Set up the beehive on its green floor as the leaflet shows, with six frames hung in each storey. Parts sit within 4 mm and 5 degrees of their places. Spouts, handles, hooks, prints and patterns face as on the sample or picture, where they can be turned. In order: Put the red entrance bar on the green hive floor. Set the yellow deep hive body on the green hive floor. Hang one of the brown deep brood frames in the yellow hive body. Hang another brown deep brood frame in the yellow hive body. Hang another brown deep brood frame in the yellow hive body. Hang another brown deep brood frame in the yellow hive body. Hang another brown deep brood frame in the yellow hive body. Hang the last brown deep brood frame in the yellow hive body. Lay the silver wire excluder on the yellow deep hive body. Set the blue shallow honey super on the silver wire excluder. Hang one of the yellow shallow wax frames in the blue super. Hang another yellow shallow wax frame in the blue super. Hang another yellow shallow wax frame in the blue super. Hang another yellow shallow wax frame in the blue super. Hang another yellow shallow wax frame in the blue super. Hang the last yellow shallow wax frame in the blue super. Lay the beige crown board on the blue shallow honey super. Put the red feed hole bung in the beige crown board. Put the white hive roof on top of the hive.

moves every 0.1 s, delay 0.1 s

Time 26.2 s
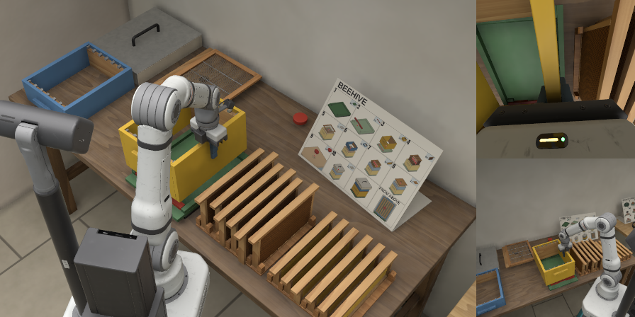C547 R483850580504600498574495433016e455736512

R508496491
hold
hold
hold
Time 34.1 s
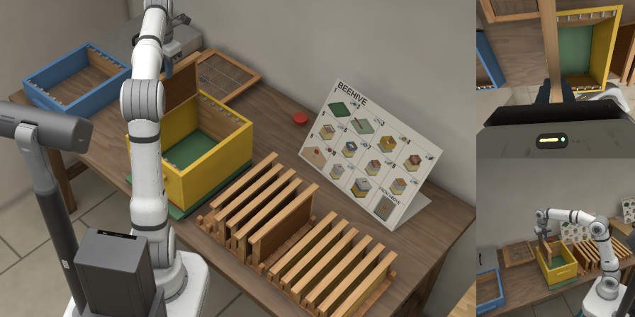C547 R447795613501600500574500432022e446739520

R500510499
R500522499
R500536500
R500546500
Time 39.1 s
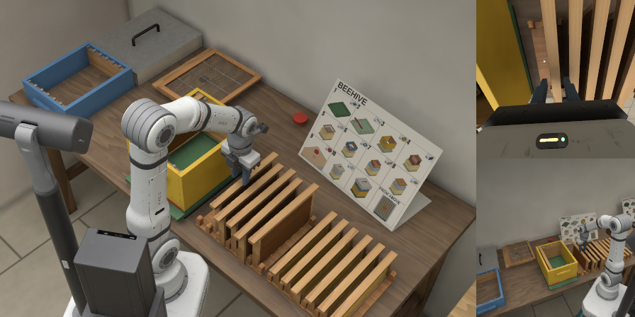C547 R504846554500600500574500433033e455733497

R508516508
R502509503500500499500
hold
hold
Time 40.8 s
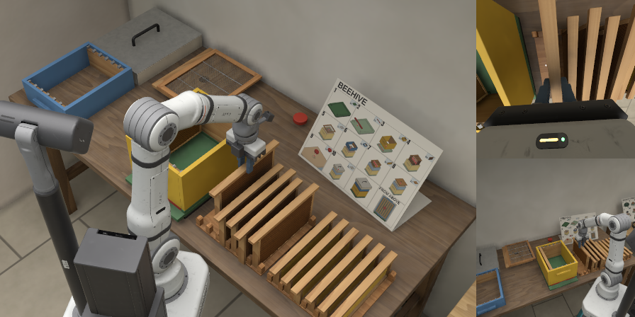C547 R506831557501600500574499433022e452733493

R488448513
R483451517
R478455521
R474459525
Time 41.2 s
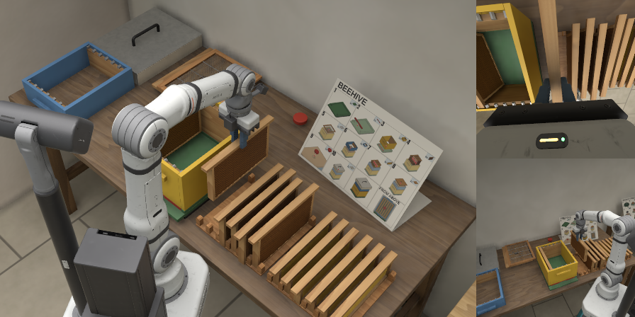C547 R499811563501600500574499433022e448732489

R471464529
R468469531
R465476534
R463483536
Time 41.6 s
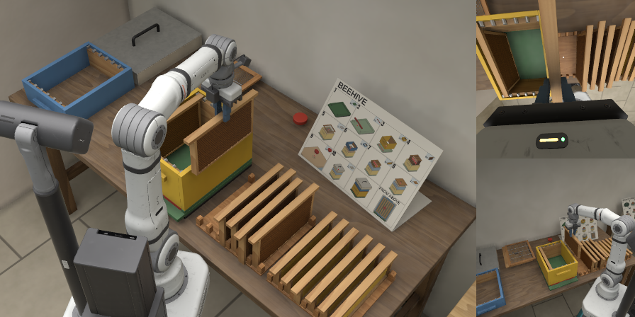C547 R486798576501600500574499433022e448732491

R461491538
R460496538
R460499539
R461500538
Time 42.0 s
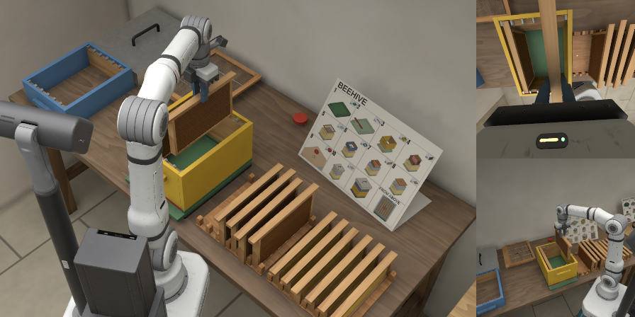C547 R470795591501600500574499433022e449734501

R462501537
R465502534501501501500
R473503526
R482503517
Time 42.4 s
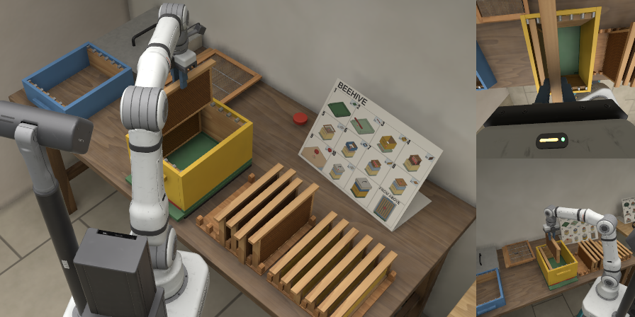C547 R455796605501600500574499432022e448736512

R491502508500500500500
R497500503
hold
hold
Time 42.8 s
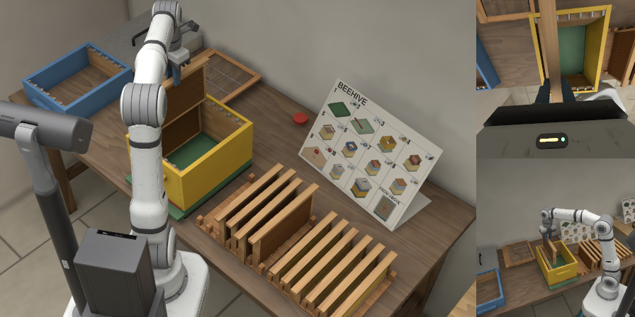C547 R453797607501600500574499432022e447737514

hold
hold
R500511500
R500524500
R500539500
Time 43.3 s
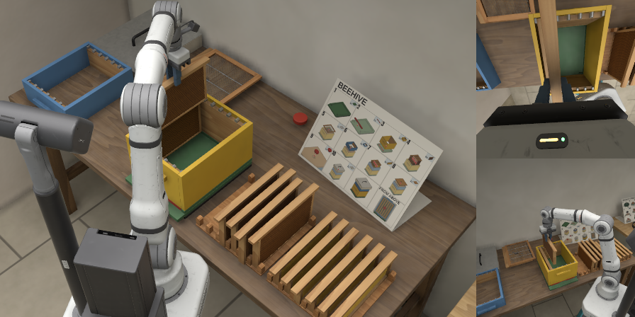C547 R453799607501600500574500432022e447737515

R500548500
R501555500
R501557500
R500554499
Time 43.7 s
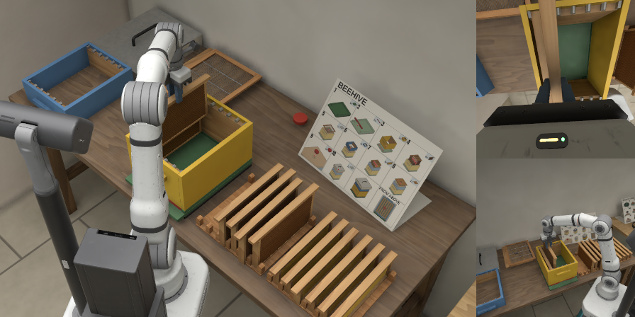C547 R453820607501600500574499432022e448738519

R500547499
R500535500
R500523500
R500512500
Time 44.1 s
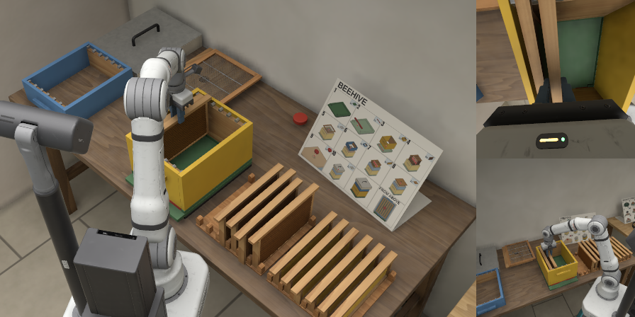C547 R453838607501600500574500432022e448740524

R500505499500500500510
R500501500500500500504
hold
hold
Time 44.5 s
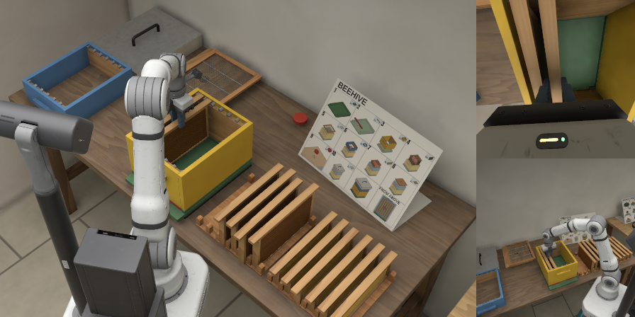C547 R453840607501600500574500432026e448740525

hold
hold
R501488499
R503478495500500500507
R513476481
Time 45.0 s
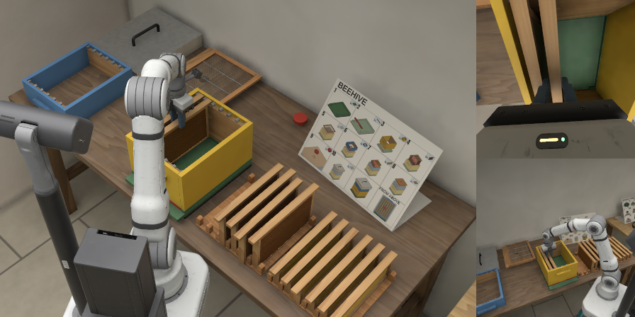C547 R454837607501600500574500432026e448739522

R523483465
R531490454
R533495451
R533499451
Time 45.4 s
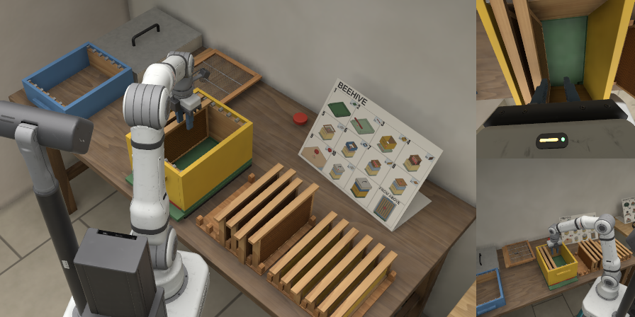C547 R463831593501600501574500432033e449735507

R533500450
R534500450
R534500450
R534502450
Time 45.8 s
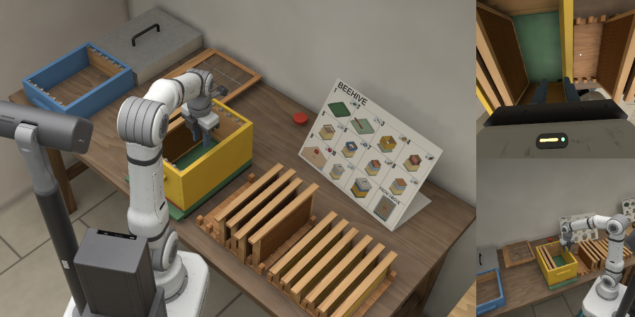C547 R477831573500600501574500432033e448732492

R534505450
R534508451
R534509451
R532510453
